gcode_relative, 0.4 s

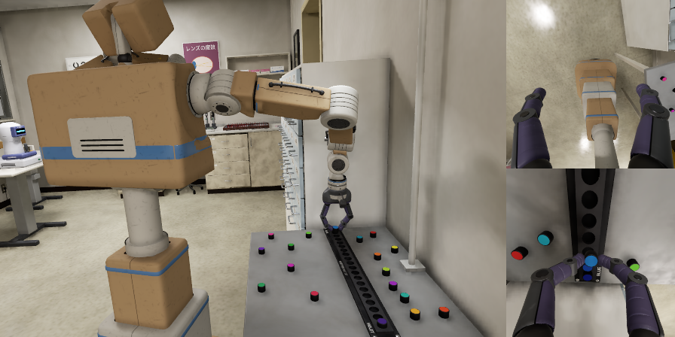R 302 -538 53, 13 4 -99, -26 97 1, 15, tips 0 -15 146, 0 17 146. L 407 48 330, 0 0 -100, 0 -100 0, 126, tips 0 75 146, 0 -74 147. Base. Camera -815 -608 523, 93 29 -22, 29 -96 -6

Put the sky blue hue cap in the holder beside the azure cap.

T1 G91 G1 X4.5 Y-1.7 Z-11.3 A0.0 B-0.4 C0.0 S0.9
T2 G91 G1 X-0.3 Y-0.1 Z0.2
